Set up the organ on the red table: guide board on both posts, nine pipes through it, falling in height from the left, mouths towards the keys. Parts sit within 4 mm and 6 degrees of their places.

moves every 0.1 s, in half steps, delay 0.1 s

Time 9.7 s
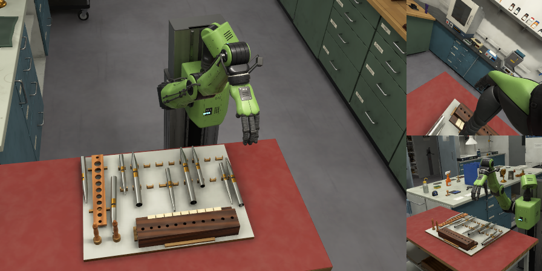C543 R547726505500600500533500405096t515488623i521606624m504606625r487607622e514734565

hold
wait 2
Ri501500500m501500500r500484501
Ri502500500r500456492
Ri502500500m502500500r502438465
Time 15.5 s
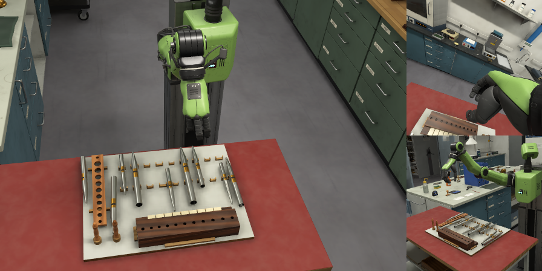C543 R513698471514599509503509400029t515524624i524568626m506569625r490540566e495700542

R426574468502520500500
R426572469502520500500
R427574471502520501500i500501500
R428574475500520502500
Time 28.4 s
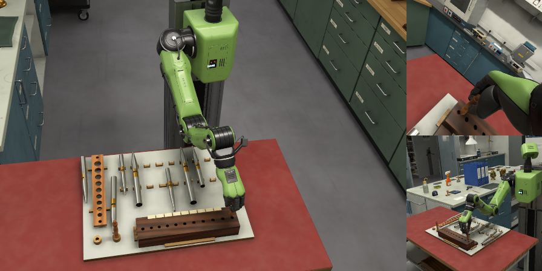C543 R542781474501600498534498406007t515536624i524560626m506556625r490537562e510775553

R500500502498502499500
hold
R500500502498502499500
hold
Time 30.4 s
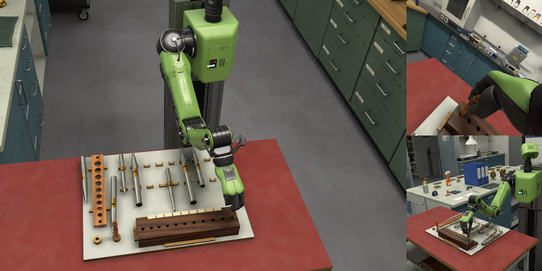C543 R543782475506599490532489406007t515536624i524560626m506556625r490537562e509780556

R500508500
R500510500
R500512500
R500514500
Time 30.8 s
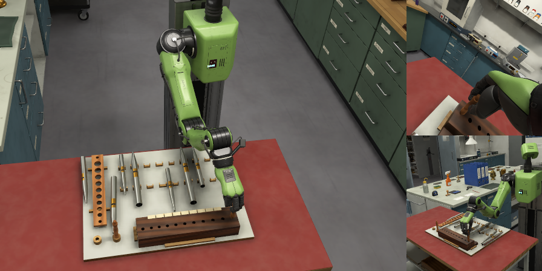C543 R543784475506599490532489406007t515536624i524560626m506556625r490537562e509781557

R500512500
hold
R500502500
hold
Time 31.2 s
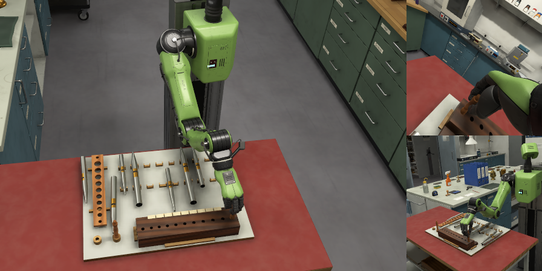C543 R543786475506599490532489406007t515536624i524560626m506556625r490537562e509782558

hold
Rt501505499i499497499m500499500
Rt500499500i500499500m500499500
Rt500498500i500502500m500502500
Rt500497500i500503500m500503500
Rt500497500i500504500m500505500
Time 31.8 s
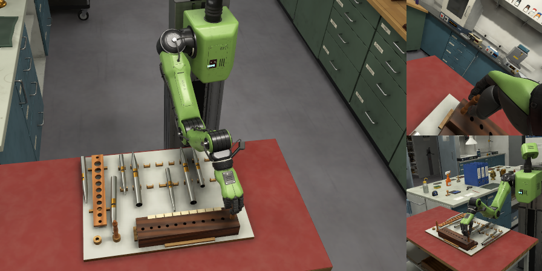C543 R542786475506599490532489406010t514534625i524561626m506557625r490537562e509782558

Rt500493500i500507500m500509500r500501501
Ri500505499m500508500r500502502
Rt501496500i499503499r500502503
hold
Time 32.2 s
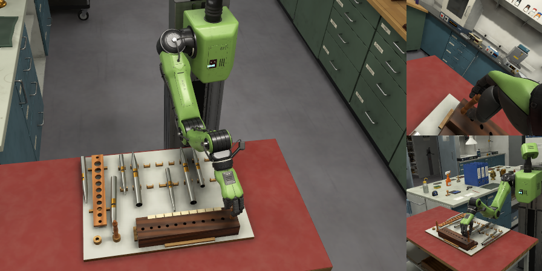C543 R543786475506599490532489406024t514527625i524567626m506566625r490539564e509782558

Rr500501502
hold
hold
R500494502
R500484502i500499500
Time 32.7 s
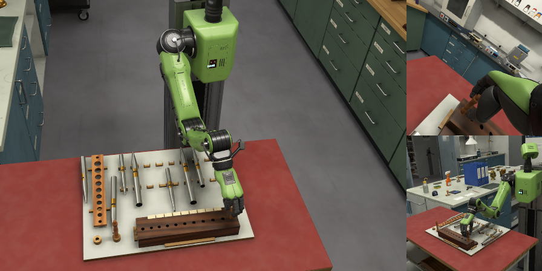C543 R542786475506599490532489406026t515527625i523568625m506567625r490540566e509782558

R500470500
R500458500
R493452498500502500500
R482452494502506500500
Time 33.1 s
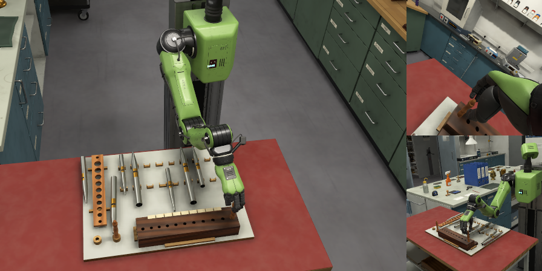C543 R542779475506599490532489406025t515527625i523567625m506567625r490540566e509780556

R457462486502514501500
R426480476505522503500
R405494469505526503500
R398502464505528503500
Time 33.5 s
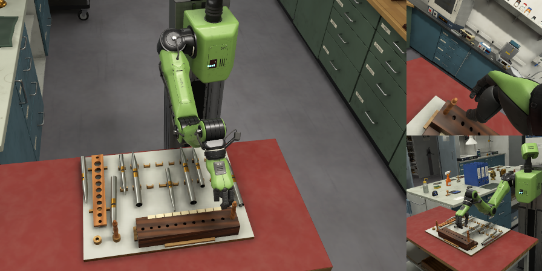C543 R534773473505600492523491403025t515527625i523567625m506567625r490540566e505775551

R396506467507530502500
R395506469505530503500
R396506471505530503500
R394508472504530501500
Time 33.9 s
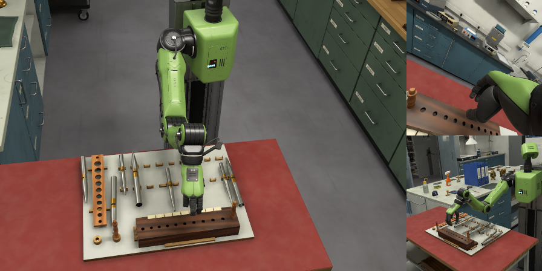C543 R509774465501600496499496400025t515527625i523567625m506567625r490540566e493772547

R393506476502530501500
R392508480502530501500
R390506483502530501500
R389506487502530501500
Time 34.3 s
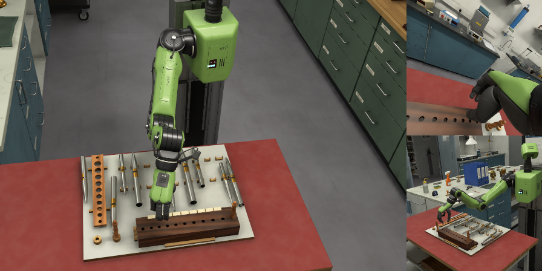C543 R490775461500600498480498402025t515527625i523567625m506567625r490540566e481769545

R392508491500530502500
R393510494500530500500
R401510499500528500500
R413512500500524500500
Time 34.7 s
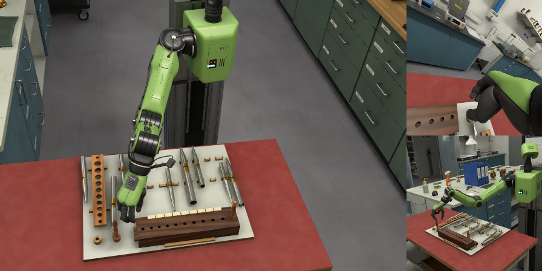C543 R464777459500600499456499410025t515527625i523567625m506567625r490540566e470765545

R434518500502520500500
R455522501502514500500
R476518502500508500500
R488510503
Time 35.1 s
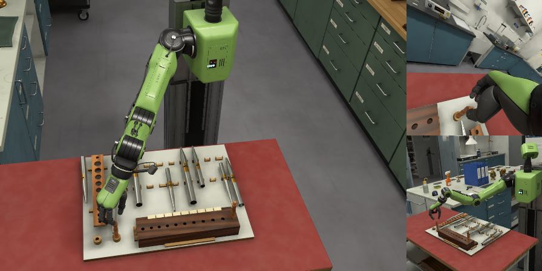C543 R451781459500600500445501417025t515527625i523567625m506567625r490540566e463764546

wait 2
R502500501500500500500
hold
R500500500
R500500500
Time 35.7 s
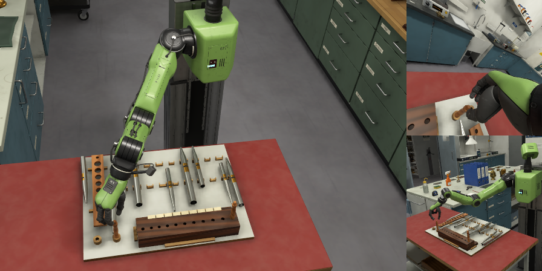C543 R451782459500600500444500417025t515527625i523567625m506567625r490540566e462765546

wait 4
R500514500
R500528500498502500500
R500536500
R500534500500502500500
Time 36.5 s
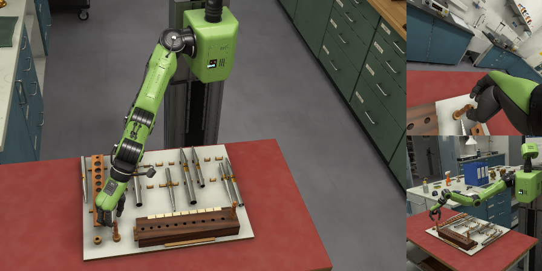C543 R450785459500600500444500417025t515527625i523567625m506567625r490540566e462766547

R500532500
R500530502
R500524502
R500514500
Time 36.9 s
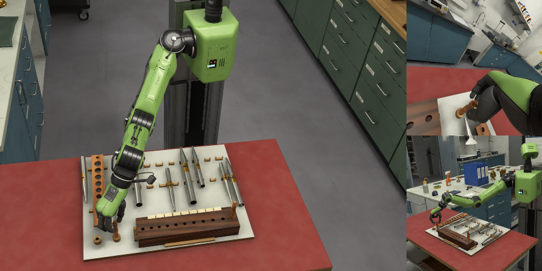C543 R450792459500600500443500418025t515527625i523567625m506567625r490540566e462769549

R500506500
hold
hold
hold
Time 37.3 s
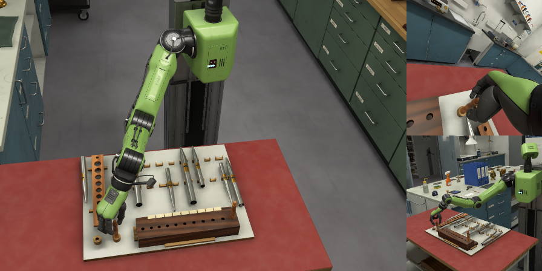C543 R450794459500600500443500418025t515527625i523567625m506567625r490540566e462770549

Rt500506500i500495500m500495500
hold
Rt500505500i500495500m500494500
Rt500505500i500495500m500494500
Rt500505500i500495500m500494500
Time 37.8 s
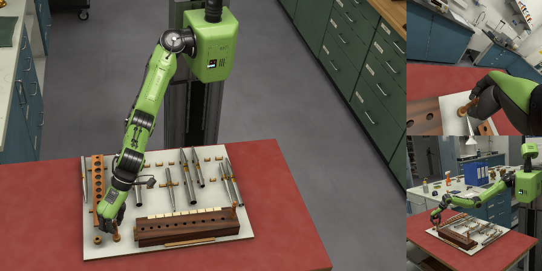C543 R450794459500600500443500418014t515532625i523562625m506561626r490540566e462770549

Rt500505500i500495500m500494500
Rt500502499i500499499m500499499
Rt500507497i499498498m500498498r500500499
Rt501512496i499496498m500496497r500500497
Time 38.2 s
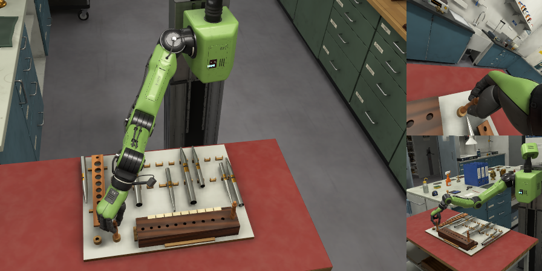C543 R450794459500600500443500418009t515534625i524559625m506557626r490540566e462770549

Rt501513496i499494499m500495498
Rt501511497r500500497
Ri499493498r500500497
hold
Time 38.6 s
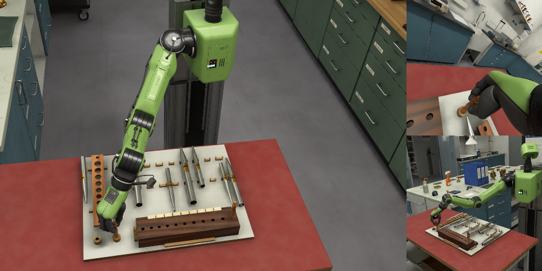C543 R450794459500600500443500418007t515536624i524559626m507557625r490540562e462770549

Rr500500497
hold
Ri499495498r500499501
Rr500499501
Rr500499501
Ri498494498r500499501
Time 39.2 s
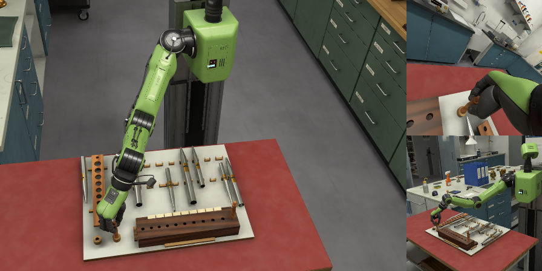C543 R450794459500600500443500418007t515536624i524559625m507557625r490540560e462770549

hold
Rr500499501
hold
hold
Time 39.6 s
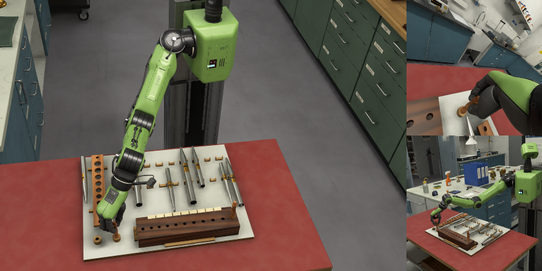C543 R450794459500600500443500418007t515536624i524559625m507557625r490538562e462770549

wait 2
R500490500
R500480500
R500472500
R502468501
R515466500498496500500
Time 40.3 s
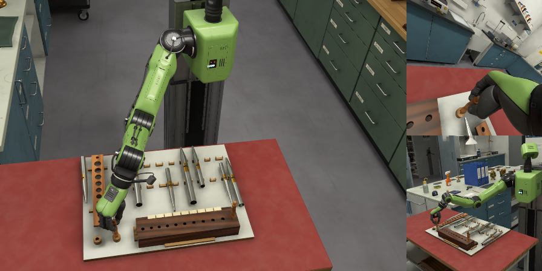C543 R450790459500600500443500418007t515536624i524559625m507557625r490538562e462769549

R530464503498490500500
R550462504496486501500
R566462508494482501500
R568472509494482501500
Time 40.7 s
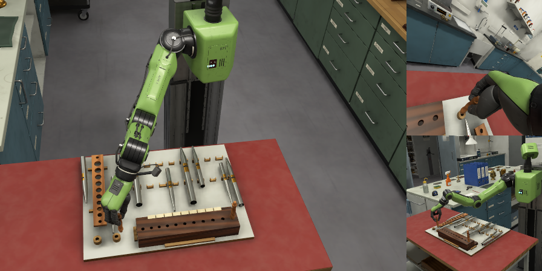C543 R454784459500600499446499416007t515536624i524559625m507557625r490538562e464768547

R563484511496482501500
R548498508498486500500
R534508506500492500500
R519508503
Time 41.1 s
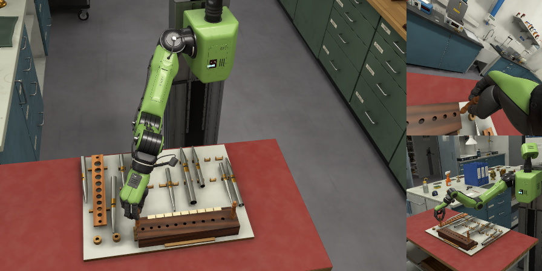C543 R469779461499600494459494409007t515536624i524559625m507557625r490538562e469771548

R511504501500498500500
hold
hold
hold
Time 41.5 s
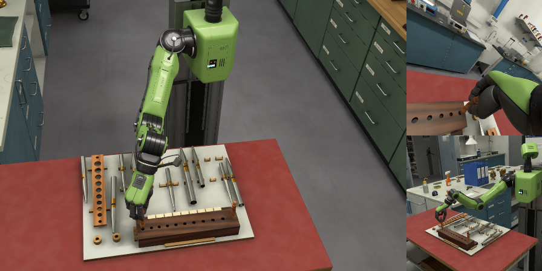C543 R471780461499600495461495408007t515536624i524559625m507557625r490538562e470772548

hold
R500498500
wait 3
R500502500
R500506500502502500500
R500508500
R500506500
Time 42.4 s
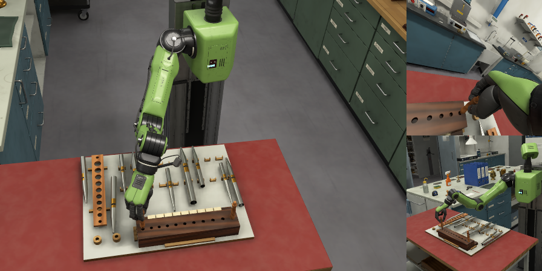C543 R471781461499600495460495408007t515536624i524559625m507557625r490538562e470772548

R500506500
R500504500
R500506502
R502508501
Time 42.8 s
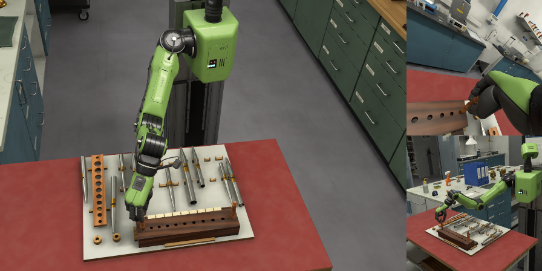C543 R471782461499600495460496409007t515536624i524559625m507557625r490538562e470772549

R502510500
R500510500
R500512500
R500510500
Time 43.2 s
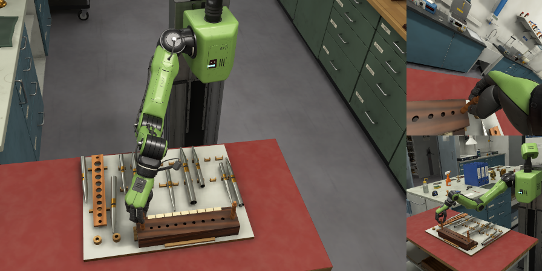C543 R471784461499600496460496409007t515536624i524559625m507557625r490538562e470774549

hold
hold
R500502500t501508498i499495499m500497499r500499501
Rt500503499i500498499m500499499r500499500
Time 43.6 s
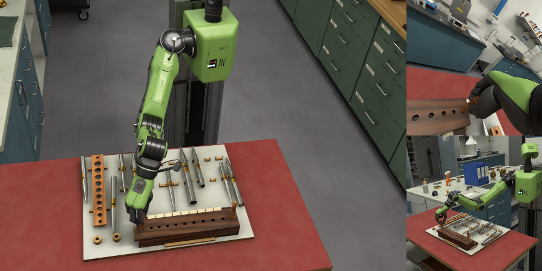C543 R471785461499600495460496409007t515536624i524559625m507557625r490538562e470774550

Rt500499500i500501500m500501500r500501500
Rt500498500i500502500m500502500r500501499
Rt500497500i500503500m500504500
Rt500496500i500504500m500505500
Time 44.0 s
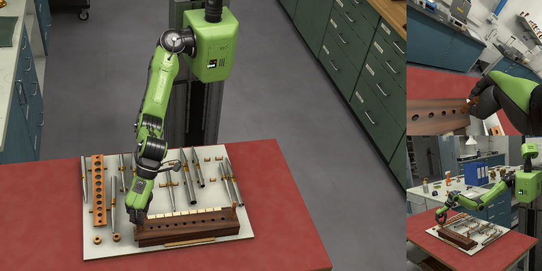C543 R471785461499600496460496409010t515534624i524561626m507558625r490538562e470774550

Rt500493500i500507500m500508500r500501502
Ri500504500r500501503
Rr500501504
Rr500501503
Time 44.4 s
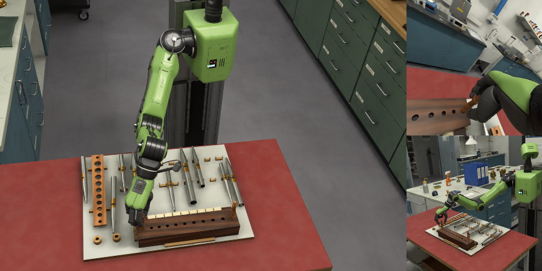C543 R471786461499600496460496409025t515527624i524567626m507567625r490539564e470774550

hold
hold
R500498500
R500488500
R500476500
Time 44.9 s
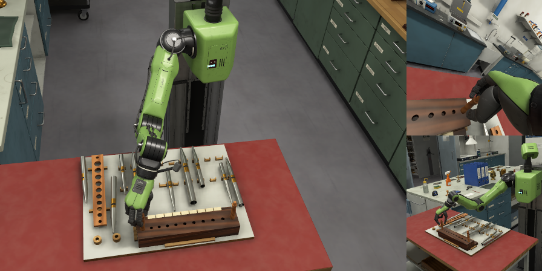C543 R471785461499600496460496409026t515526624i524567626m507567625r490540566e470774550

R500462500
R498454500498498500500
R484460496495498503500
R463474491490498509500
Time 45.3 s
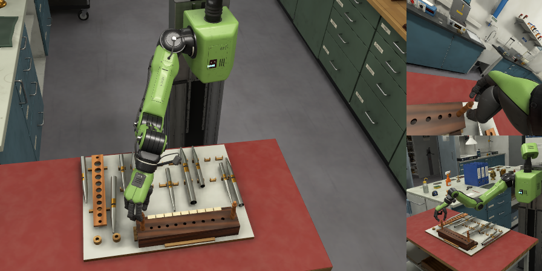C543 R471777461499600494461494408026t515526624i524567626m507567625r490540566e470771548

R436494485484498517500
R415508483477496522500
R409514482474494527500
R412514486474492527500
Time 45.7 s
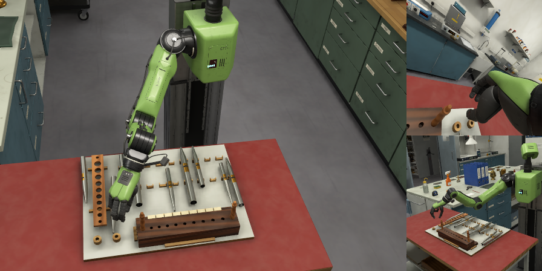C543 R456776458486597481464477409026t515526624i524567626m507567625r490540566e462772550

R419514490474490529500
R426514494476488529500
R434516498476486529500
R438518501478484528500
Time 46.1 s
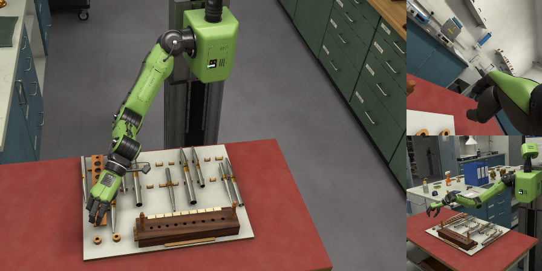C543 R439779455468587463479455413026t515526624i524567626m507567625r490540566e449777559

R446520506480482528500
R453520510482480525500
R458526515484476525500
R464528520485472522500
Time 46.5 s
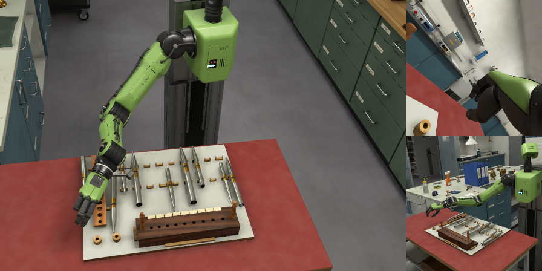C543 R427783456459574447501442419026t515526624i524567626m507567625r490540566e436779571

R469532524488470519500
R474532527492468518500
R479532532496466516500
R480530536497464513500
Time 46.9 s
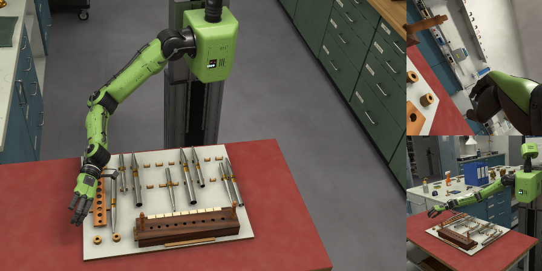C543 R421788460461564434524438425026t515526624i524567626m507567625r490540566e423775582

R483522539501462510500
R486516541504462509500
R490508540506462509500
R492502539508464508500
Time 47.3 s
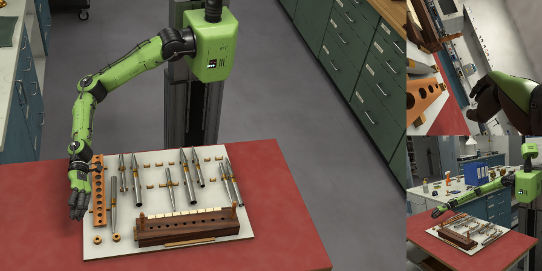C543 R418793468477562425551442437026t515526624i524567626m507567625r490540566e413765590

R495496538511464510500
R499492537513464509500
R503486536515464509500
R505484534515466509500
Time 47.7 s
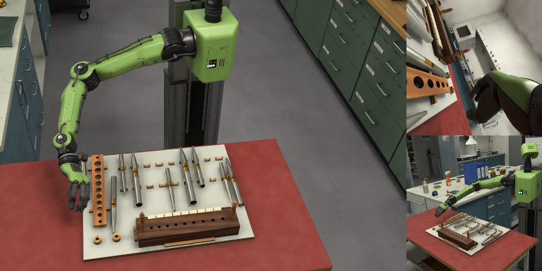C543 R418793476493567426570451449026t515526624i524567626m507567625r490540566e408751592

R507484533517466508500
R509484535517466510500
R509482535519466510500
R511484534519468510500
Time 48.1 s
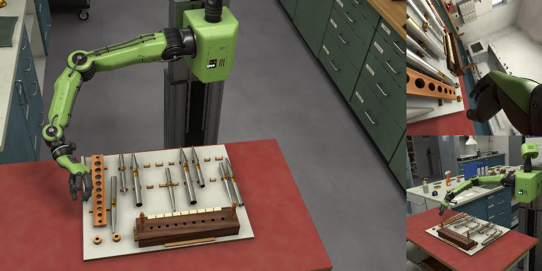C543 R420790484506575434585461463026t515526624i524567626m507567625r490540566e406737589

R511484534521468509500
R511484536521470509500
R511486536523470509500
R510488539523470509500
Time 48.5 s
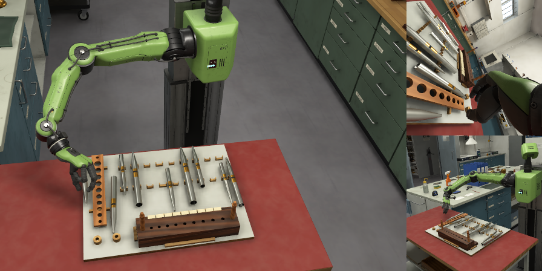C543 R422787492514584448593471479026t515526624i524567626m507567625r490540566e409726583

R508488539525470508500
R506488540527472508500
R504488540527472508500
R504488540527474508500
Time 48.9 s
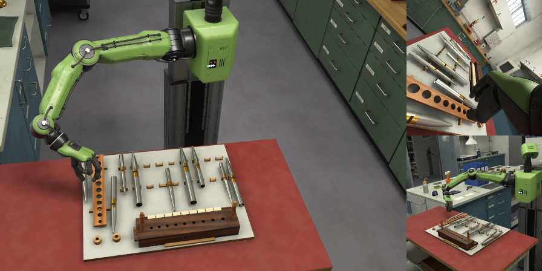C543 R424785501518593468598479495026t515526624i524567626m507567625r490540566e413719577

R506488540528474505500
R506488540528476505500
R507488535526478504500
R509488529521480503500
